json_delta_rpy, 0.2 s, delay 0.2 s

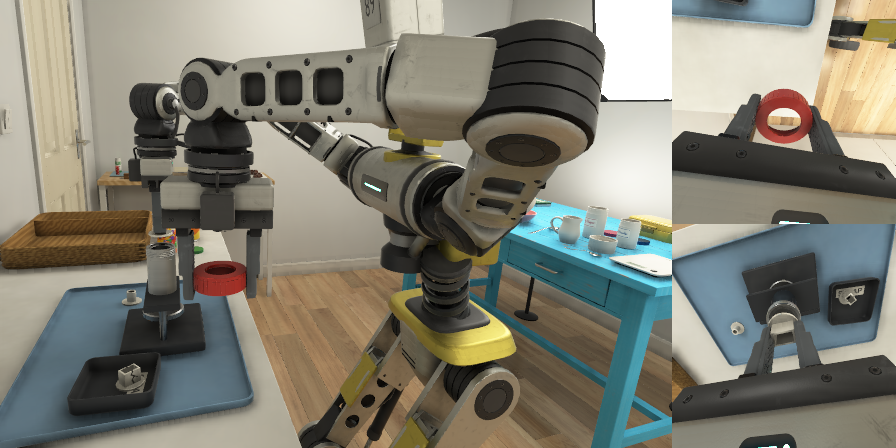R 480 -94 224, 0 0 -100, -4 100 0, 26. L 394 244 236, 0 0 -100, -99 12 0, 56. Base. Camera 419 710 431, -31 -92 -25, -95 31 6

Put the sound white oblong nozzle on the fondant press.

{"right": {"position": {"x": 0.4, "y": -0.2, "z": -11.1}, "grip": 0.18}, "left": {"grip": 0.42}}
